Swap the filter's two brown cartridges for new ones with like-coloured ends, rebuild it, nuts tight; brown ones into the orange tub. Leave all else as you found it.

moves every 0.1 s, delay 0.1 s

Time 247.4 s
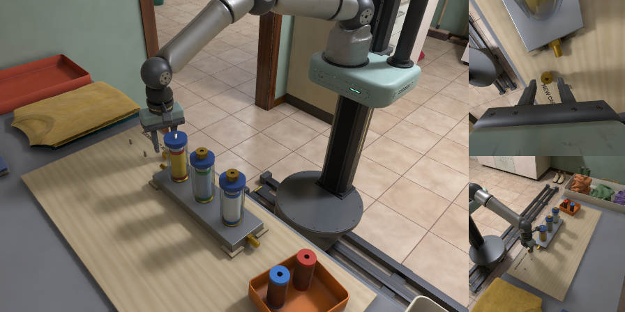C539 R455663456500600500410500456042e518573513

hold
R500511500
R500521500
R500519500
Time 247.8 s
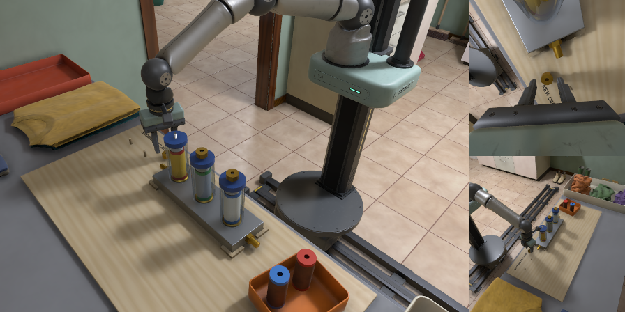C539 R455666456500600500410500456042e517576513

R499509500
hold
hold
R500500500500500500474
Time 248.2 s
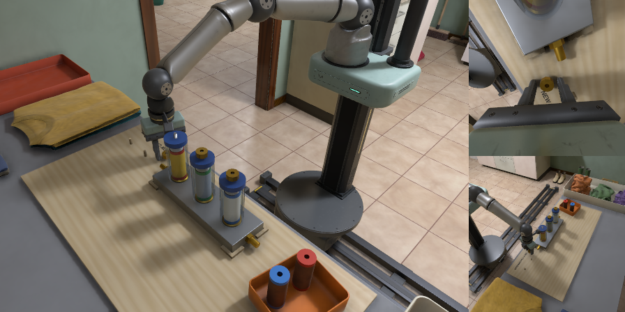C539 R454670456500600500410500456042e517578512

hold
hold
hold
hold
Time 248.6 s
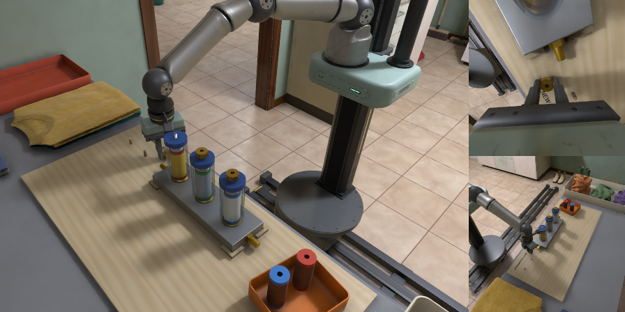C539 R454670456500600500410500456025e517578512

hold
R500490500500496500500
R501480500500492500500
R501470499499488500500
R501466498500485500500
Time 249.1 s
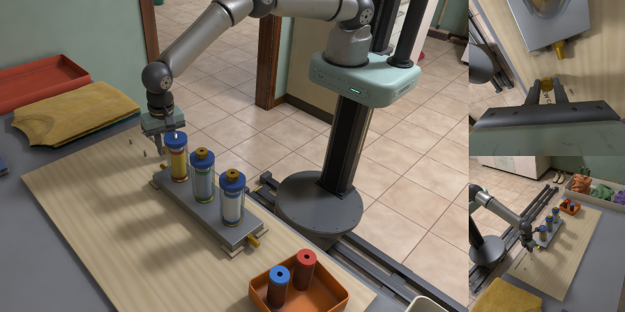C539 R455662456500600500415500447025e518573514

R501463497500484500500
R502463494500484500500
R504463491500484499500
R506465487500484499500
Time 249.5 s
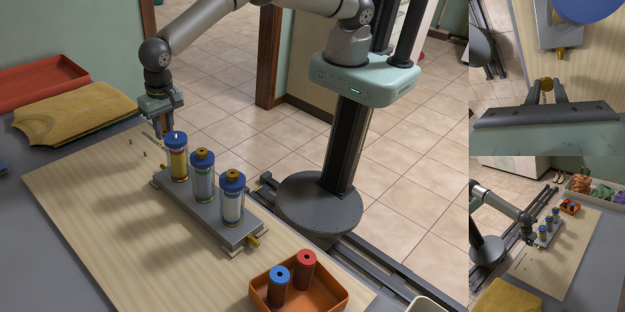C539 R456646453500600500431500428025e520566514

R508468483500483500500
R509470479500483500500
R511473475500484500500
R512477473500484500500
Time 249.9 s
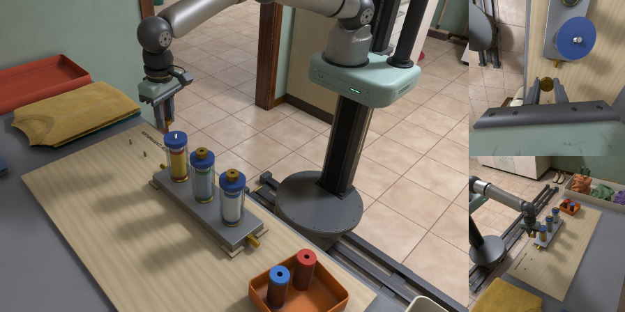C539 R460633444500600500452500413025e523565509

R513478472500484500500
R513480471500484500500
R512486472499484502500
R510492476498484503500
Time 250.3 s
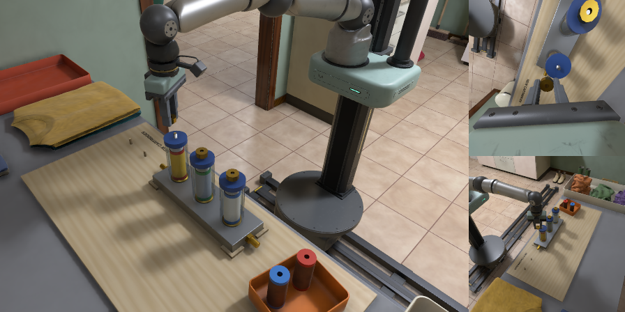C539 R466625432500600499475499403025e528571498

R507498484498487502500
R504506489499491501500
R502507495500495501500
hold
